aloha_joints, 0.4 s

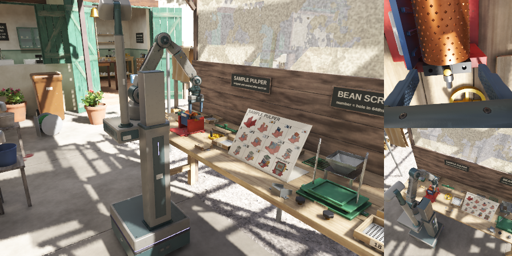R joints 92 24 -12 122 9 34 -111, -26 -405 161, 0 0 -100, 1 -100 0, 85. Torso joints 569. Base. Camera -1583 690 652, 79 -54 -31, -56 -83 0
[1.600, 0.416, -0.213, 2.136, 0.161, 0.601, -1.940, 0.77, 0.569, 0.000, 0.000, 0.000]

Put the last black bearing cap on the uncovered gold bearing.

[1.442, 0.380, -0.198, 2.062, 0.158, 0.708, -1.736, 0.77, 0.569, 0.000, 0.000, 0.000]
